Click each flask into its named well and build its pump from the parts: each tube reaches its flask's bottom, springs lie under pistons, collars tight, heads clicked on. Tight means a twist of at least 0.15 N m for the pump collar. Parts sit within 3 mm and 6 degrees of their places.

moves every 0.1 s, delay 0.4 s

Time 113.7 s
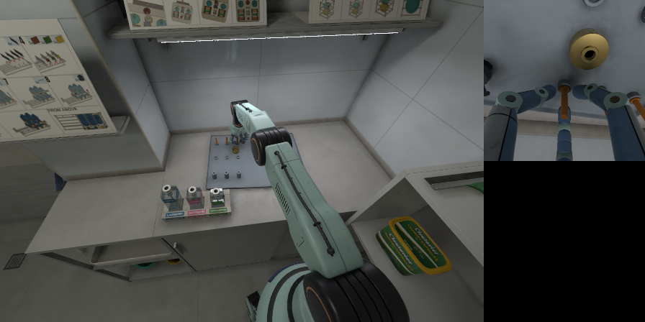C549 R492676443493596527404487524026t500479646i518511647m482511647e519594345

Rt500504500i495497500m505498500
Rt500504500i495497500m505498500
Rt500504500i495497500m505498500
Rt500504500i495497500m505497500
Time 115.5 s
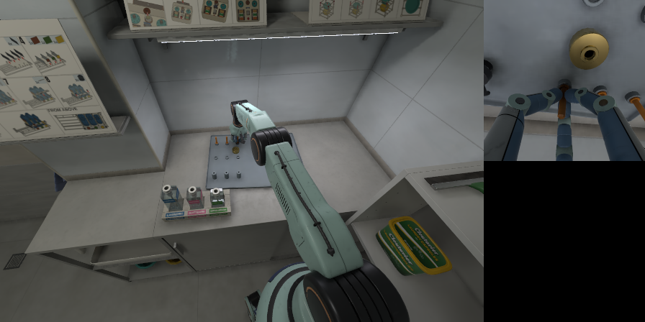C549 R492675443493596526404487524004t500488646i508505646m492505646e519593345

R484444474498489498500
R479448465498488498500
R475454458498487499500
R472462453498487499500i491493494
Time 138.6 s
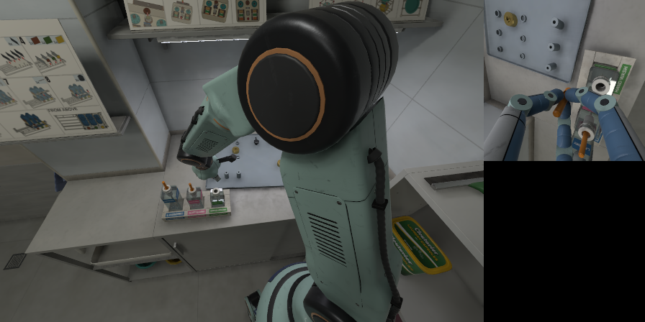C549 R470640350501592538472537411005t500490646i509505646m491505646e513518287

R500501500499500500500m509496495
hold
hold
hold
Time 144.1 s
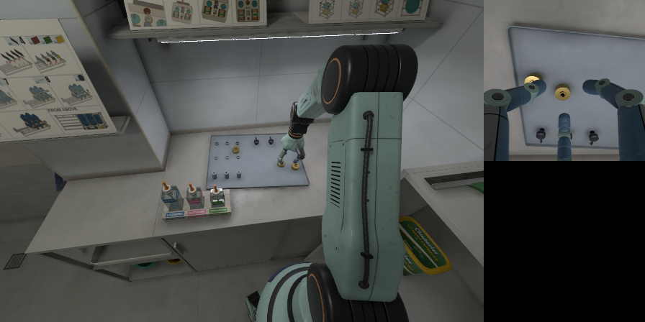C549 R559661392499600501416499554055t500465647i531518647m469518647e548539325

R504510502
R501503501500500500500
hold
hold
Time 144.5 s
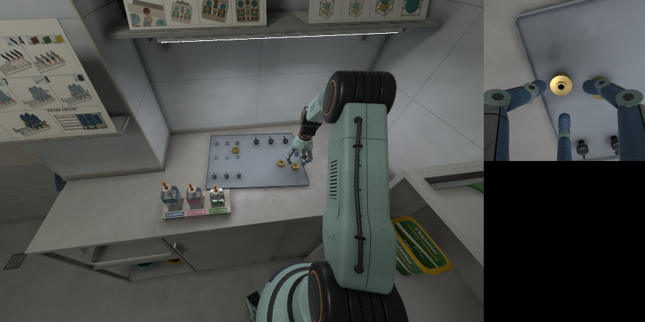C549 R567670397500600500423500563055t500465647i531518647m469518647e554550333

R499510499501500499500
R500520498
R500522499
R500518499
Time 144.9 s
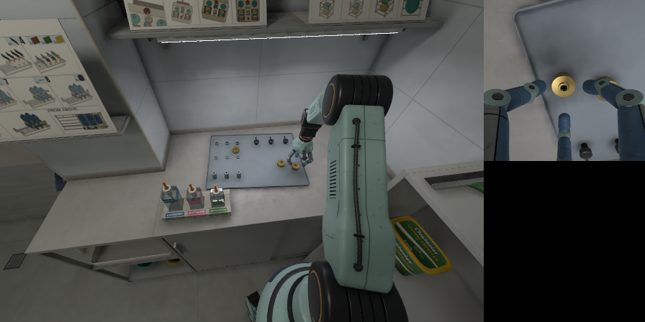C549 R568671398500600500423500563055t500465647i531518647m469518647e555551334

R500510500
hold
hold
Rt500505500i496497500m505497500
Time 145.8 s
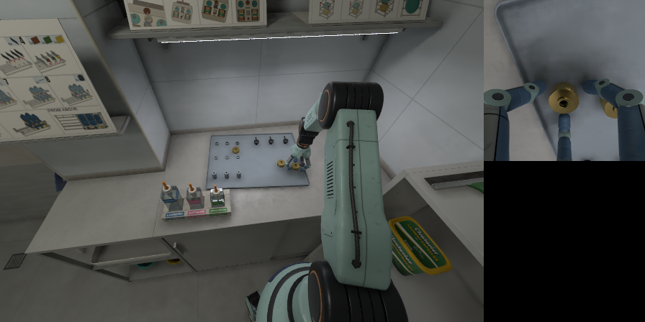C549 R568680397500600501423500563051t500467647i529517647m471517647e555556336

Rt500505500i496497500m505497500
Rt500501499i499499499m502499499
Rt500513494i483490492m517490492
Rt500525487i469482480m531482480
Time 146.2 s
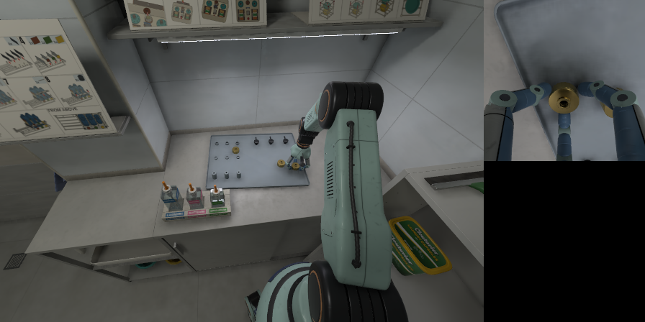C549 R568680397501600501423500563038t500474647i523514647m477514647e555556336

Rt500533481i461478470m538478470
Ri462479471
Rt500531482
Rm536478472
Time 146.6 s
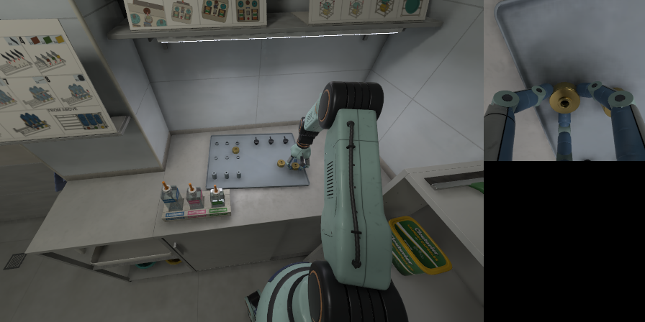C549 R568680397501600501423500563034t500476646i522513646m479513646e555556336

hold
R500499500
R498491499
R495482497500499500500
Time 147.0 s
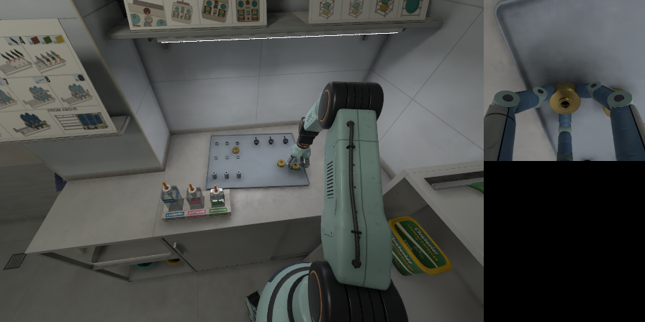C549 R568680397501600501423500563032t500477645i522512646m480513646e555556336

R483475493500495500500
R470472487500490500500
R457469482500480500500
R448469478499470500500
R443469477499463500500m536477471
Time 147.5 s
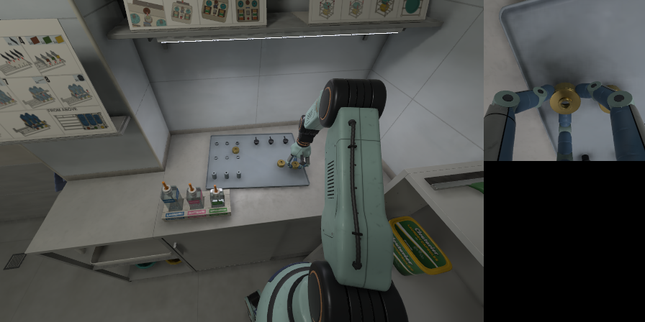C549 R564673395500600501421500561032t500477645i522512646m480513646e552550333

R443472476499459500500
R442473475499457500500
R441474476499458501500
R440475476499458501500
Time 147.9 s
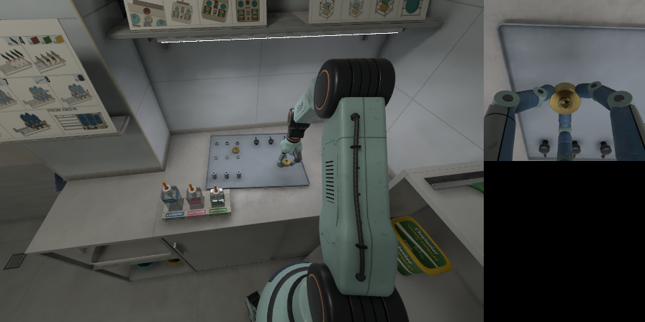C549 R546661388501600501405500531032t500477645i522512646m480513646e541537324

R441476476499458500500
R441477475499458500500
R440478475499458501500
R439479475499458501500
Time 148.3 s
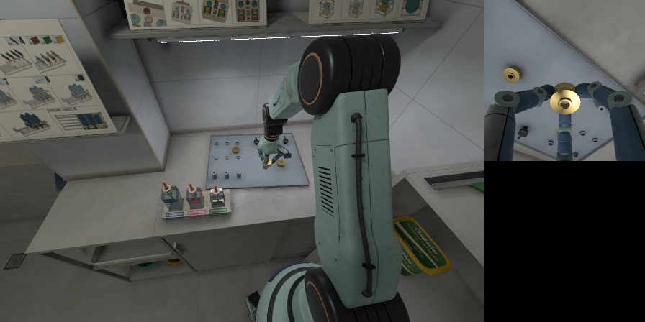C549 R516648376501600501408501461032t500477645i522512646m480513646e530528312

R439479476499458501500
R440481476499459500500
R439481476499459500500
R439482475499459501500
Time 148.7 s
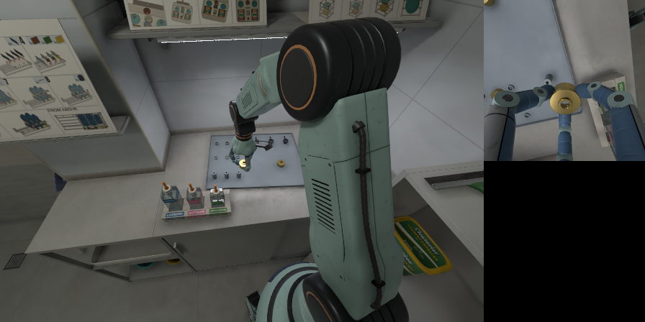C549 R490638365501600501450502413032t500477645i522512646m480513646e521523303

R438483475499459501500i461480471m535476472
R438486475499461501500
R440488475499465501500
R445493477499474501500i463479471m537478471
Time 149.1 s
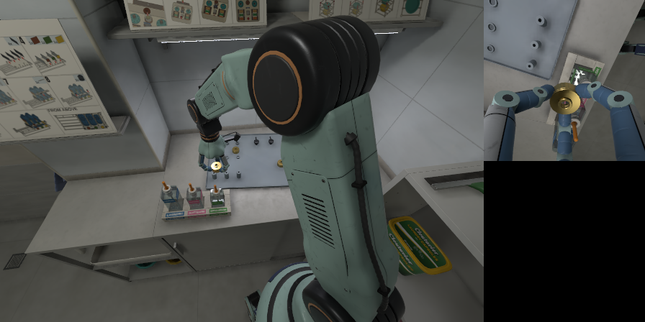C549 R467631356501600501503501400032t500477645i522512646m480513646e511523297

R452498481499484501500
R468504487499493500500
R482508493500498500500
R493506497
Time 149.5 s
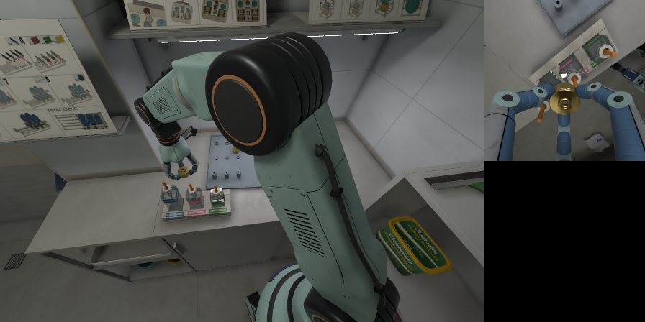C549 R440625345501600501556500417032t500477645i520513646m479512646e500528294

R498502500500500501500
hold
hold
R502503502499500501500
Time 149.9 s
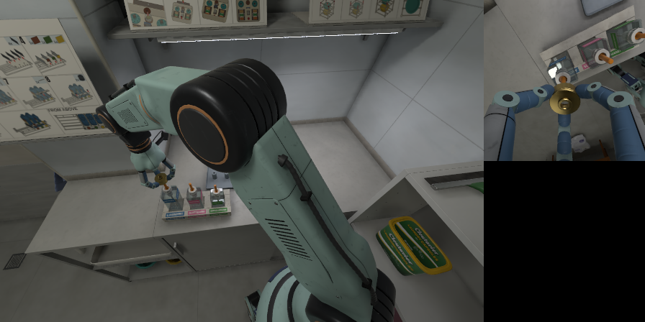C549 R427627340501600500564500423032t500477645i521513646m479512646e493532294

R504506503
R503510503
R501513501
R500515500
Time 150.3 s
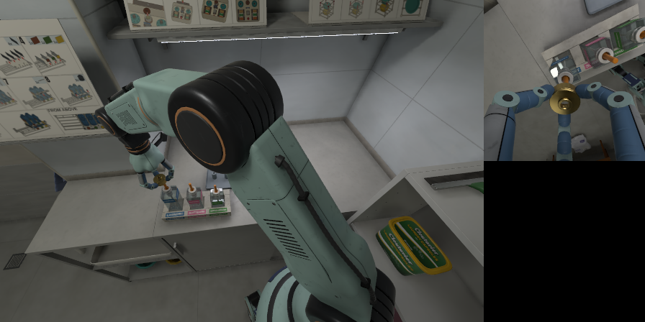C549 R427627340500600500564500423032t500477645i521513646m479512646e494532295

R500514500500500501500
R500513500
R500512500
R500508499
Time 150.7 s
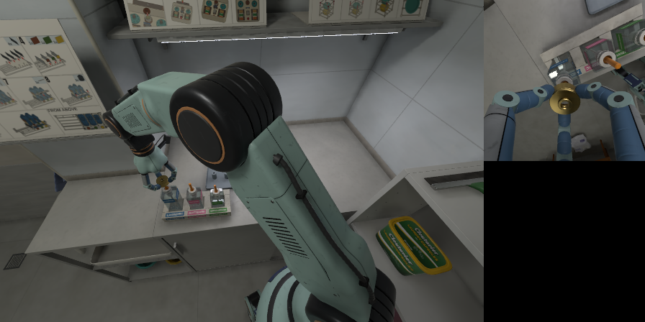C549 R428632341500600499564500423032t500477645i521513646m479512646e493534296

hold
hold
hold
R499500501500501500500
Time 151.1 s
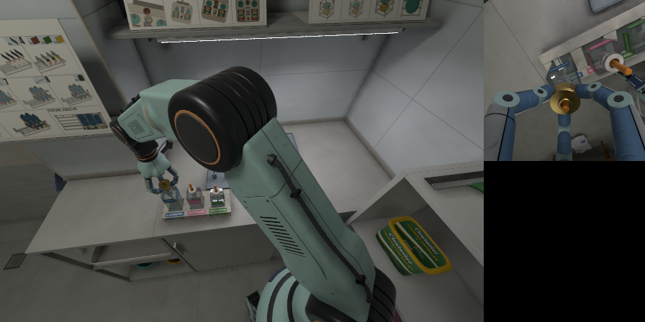C549 R428638341499600499564500423032t500477645i521513646m479512646e492535297

R499501501500508500500
R500503500500516499500
R500504500500519499500
R500504500500519500500
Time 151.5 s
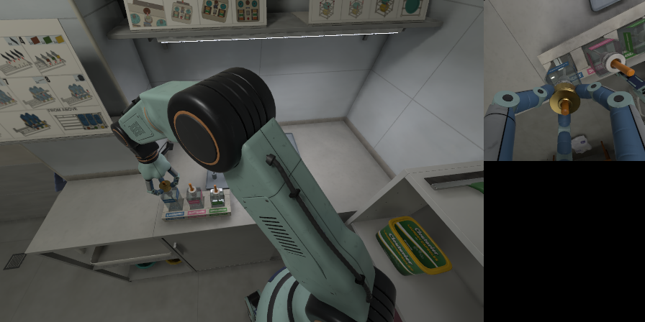C549 R428637341499600499564500423032t500477645i521513646m479512646e491535297

R500504500500519500500
R500504500500519500500
R500504500500519500500
R500504500500519500500
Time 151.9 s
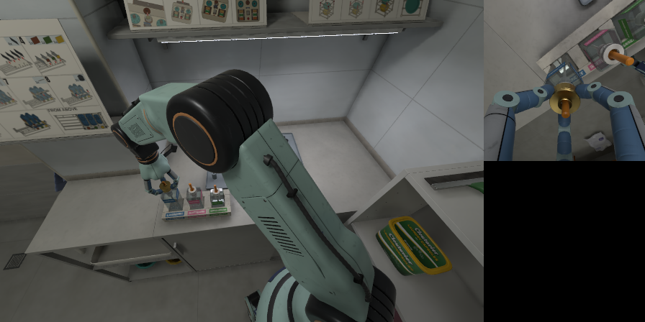C549 R428639341499600499538500408032t500477645i521513646m479512646e491536297

R500504500500519499500
R500504500500518499500
R500502500500511500500
hold
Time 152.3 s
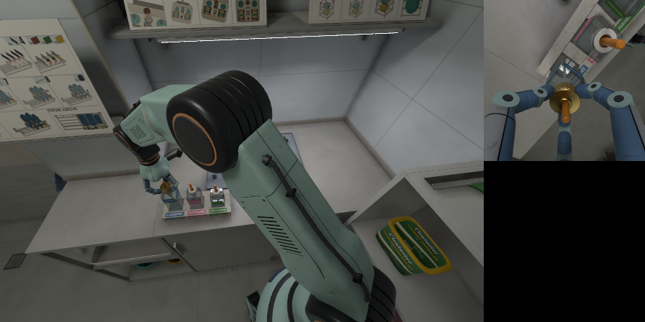C549 R428641341499600499510499401032t500477645i521513646m479512646e491536298

hold
hold
R500490500
R500479500
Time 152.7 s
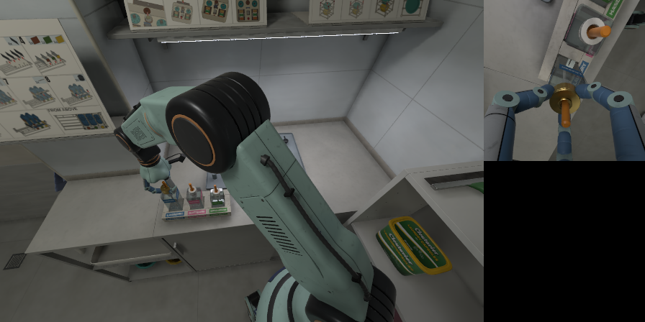C549 R428642341499600499496499400032t500477645i521513646m479512646e490537298

R500473500
R501472500
R503473500500498500500
R507476501500496500500
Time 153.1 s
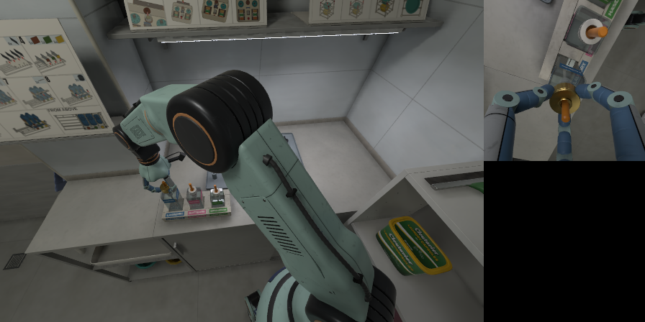C549 R428637341499600499497499400032t500477645i521513646m479512646e492535297

R520484502500489500500
R532493504500481500500
R540505504500476500500
R542516504500474500500
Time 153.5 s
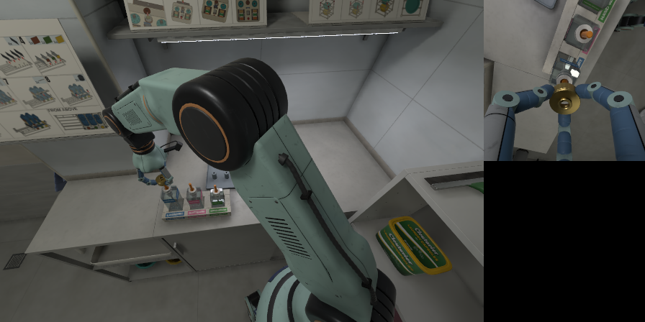C549 R431625341499600500502500400032t500477645i521513646m479512646e496531294

R530521503500480500500
R516520502500488499500
R505511500
R501504500500499500500
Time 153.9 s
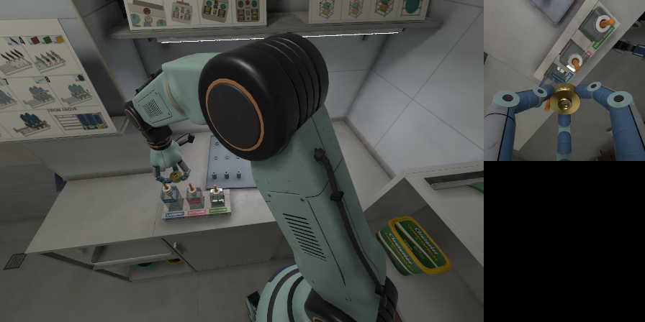C549 R445627343499600500533500406032t500477645i521513646m479512646e505524293

hold
hold
R500507500
R499514500500500499500
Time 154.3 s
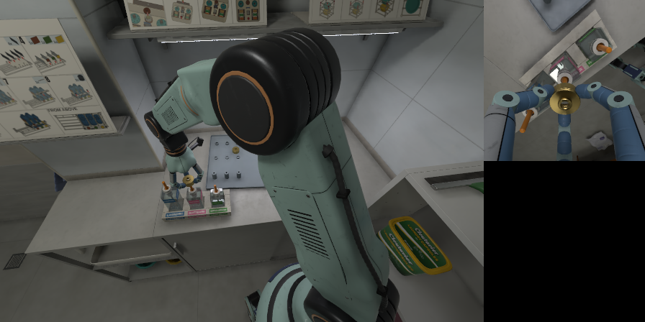C549 R450633343499600500543500410032t500477645i521513646m479512646e506524294

R500517500
R500517500
R500517500
R500515500
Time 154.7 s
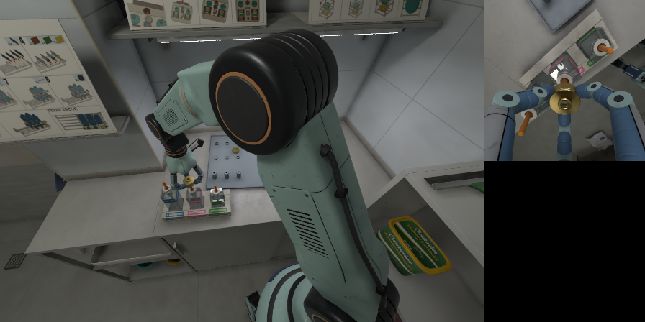C549 R450636343500600499543499410032t500477645i521513646m479512646e504526295

R500509500
hold
hold
hold
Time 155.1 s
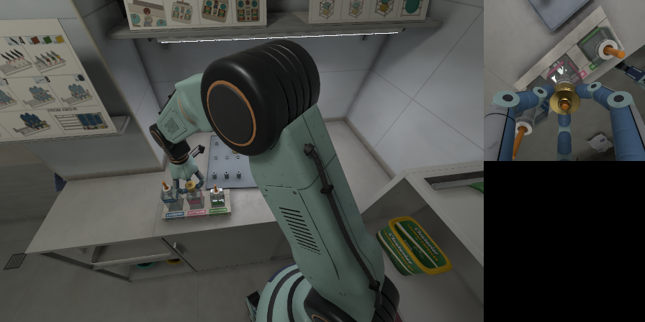C549 R450643343500600499543499410032t500477645i521513646m479512646e502528297

R500501500500505500500
R500503500500512500500
R500504499500517500500
R500504499500519500500
R500503500500520500500
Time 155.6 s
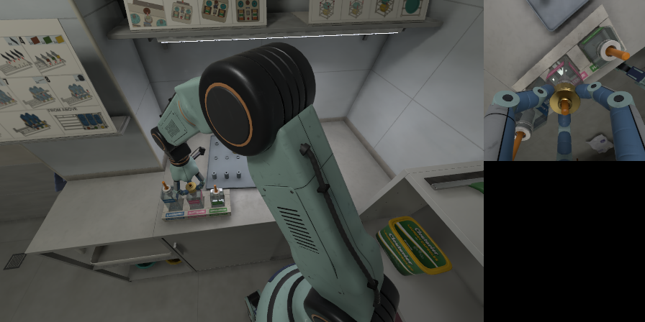C549 R450644343500600499540500408032t500477645i521513646m479512646e501529298

R500503500500520500500
R500504500500519500500
R500504500500519499500
R501504500500519499500
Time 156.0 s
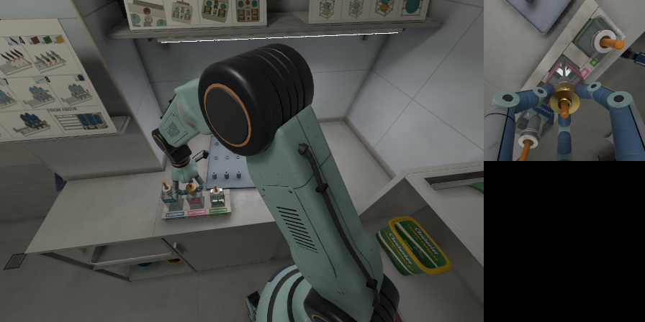C549 R450645343500600499517499402032t500477645i521513646m479512646e501529298

R500504500500518500500
R500503500500514500500
R500501500500507500500
hold
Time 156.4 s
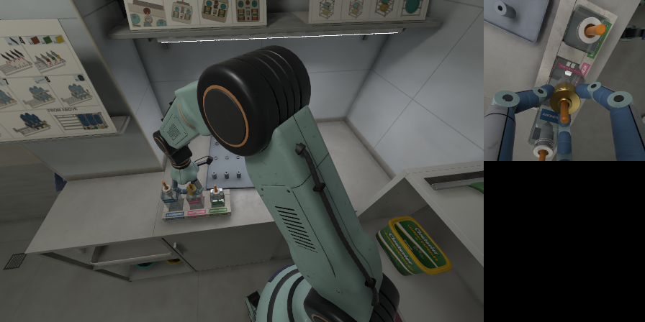C549 R450647343500600499488499401032t500477645i521513646m479512646e500530299

hold
R500490500
R500480500
R500474500
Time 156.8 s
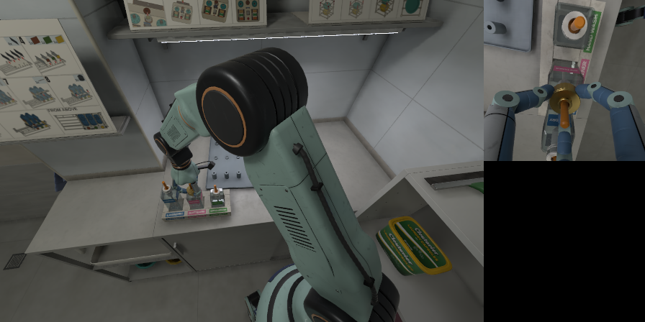C549 R450648343500600499471499404032t500477645i521513646m479512646e500530299

R501473500
R502474501500498500500
R504477501500496500500
R511482501500490500500
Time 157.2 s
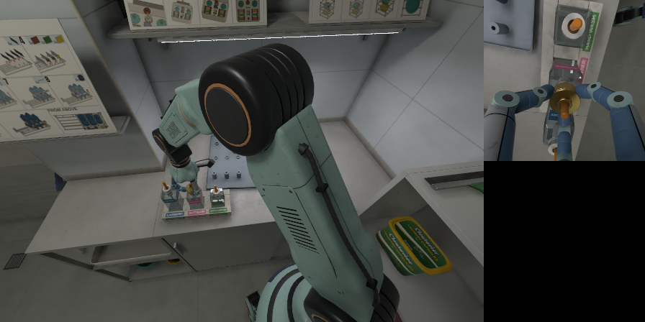C549 R450641343500600499471499404032t500477645i521513646m479512646e503527297

R519489502500482500500
R530498503500473500500
R536505504500467500500
R534511504499467500500
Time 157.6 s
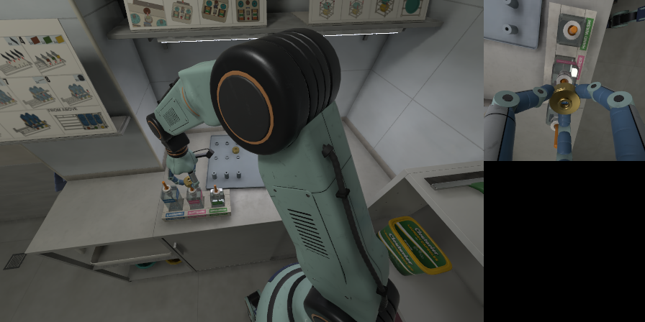C549 R452631343499600500479500402032t500477645i521513646m479512646e508523293

R527515503500472500500
R517518502500481500500
R509516500500489500500
R504510500
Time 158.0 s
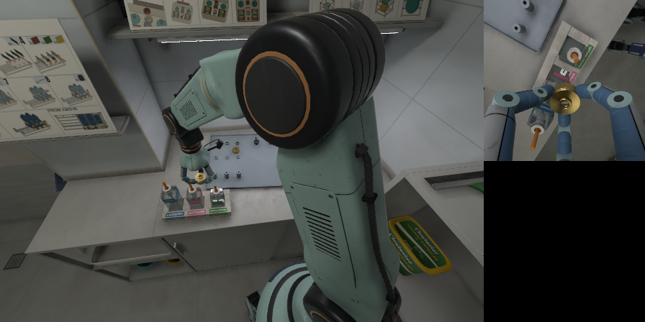C549 R465631344499600500518500402032t500477645i521513646m479512646e514520292

hold
hold
hold
R500507500
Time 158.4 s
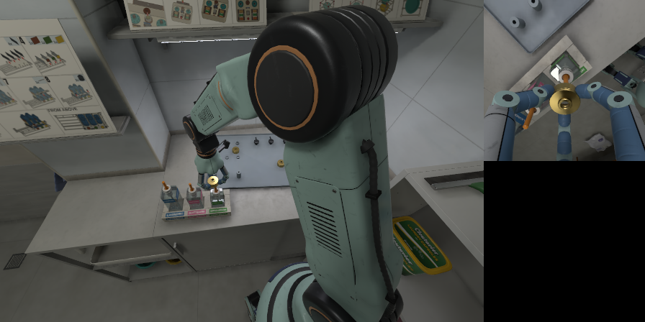C549 R471638345499600499542499409032t500477645i521513646m479512646e515521294

R501515501
R500518501
R500517500
R500517500501499500500
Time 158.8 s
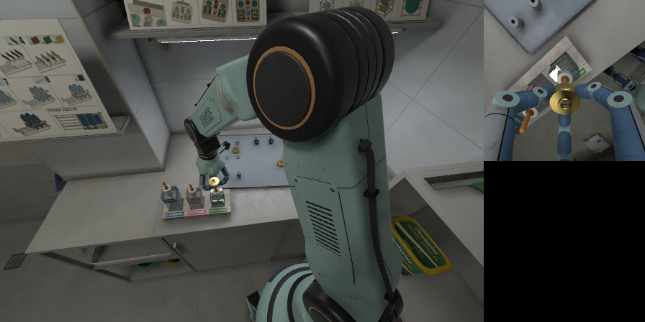C549 R472641345500600499542499409032t500477645i521513646m479512646e514521295

R500515499t500530483i463478471
R500509499
R500503500
hold
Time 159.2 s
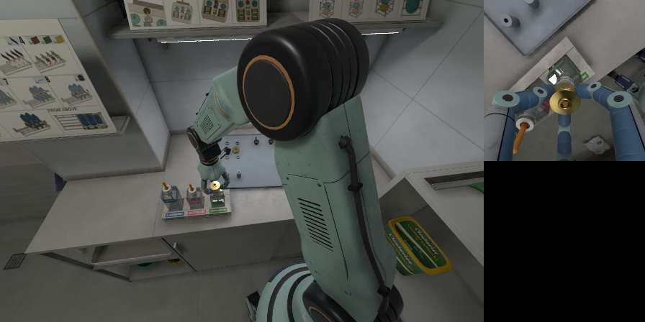C549 R472648345500600500543500410032t500477645i521513646m479512646e511524298

hold
R500501500500505500500
R500502499500513500500
R500504499500518500500
R500504500500519500500
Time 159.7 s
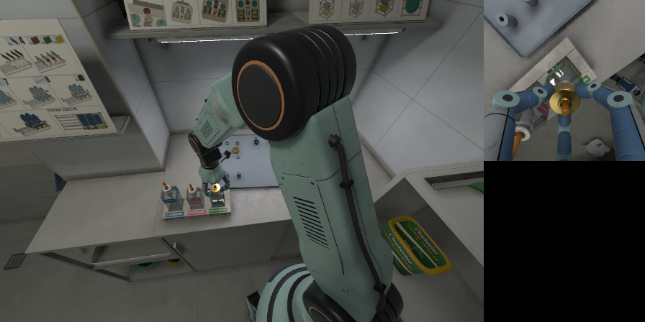C549 R472650345500600500543500410032t500477646i521512646m479512646e511525299

R500504500500519500500
R500504500500519499500
R500504500500519499500
R500503500500519500500
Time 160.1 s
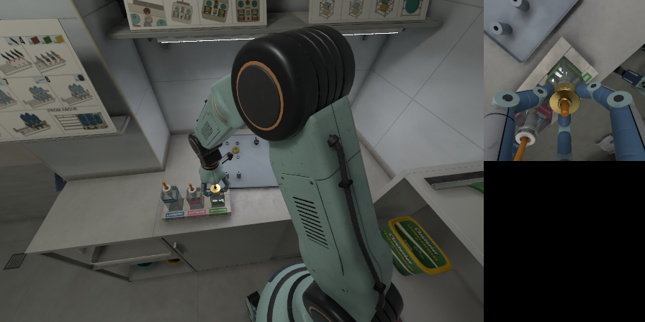C549 R472652345500600500521500402032t500477646i521512646m479512646e510525300

R500504500500519500500
R500504500500519500500
R500504500500514500500
R500504500500506500500
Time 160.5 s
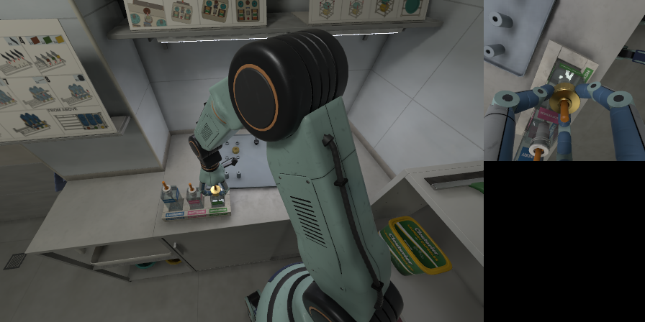C549 R472653345500600500495500400032t500477646i521512646m479512646e510526300

hold
hold
R501504500499523499500
R501504500499547499500
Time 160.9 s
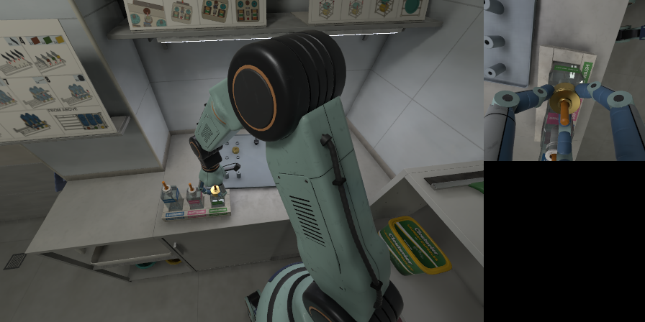C549 R472654345500600500472500404032t500477645i521512646m480512646e509526301

R501504500500555499500
R501504500500556499500
R501504500500556500500i462479470
R501504499500555500500
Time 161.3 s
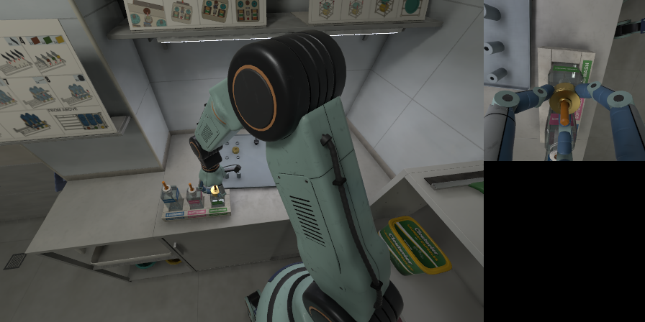C549 R472654345500600500440500420032t500477645i521512646m480512646e509527301

R501504499500555499500
R500504500499556499500
R500504499499556499500
R500504499500556499500
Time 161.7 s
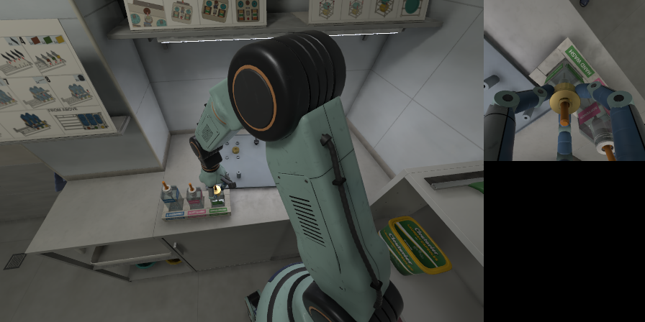C549 R472654345499600500402499481032t500477645i521512646m480512645e509526301

R500504499500556499500
R500504500500556500500i462480471
R500504500500556500500
R500504500500556499500
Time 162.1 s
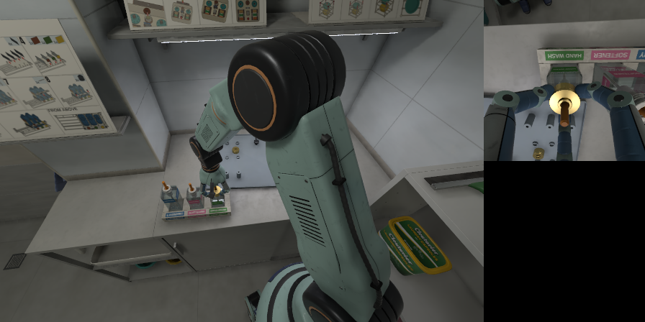C549 R472654345500600500427500568032t500477646i521512645m479512645e509527301

R500504500500556499500
R500504500500556499500
R500504500500555500500
R500504500500555500500
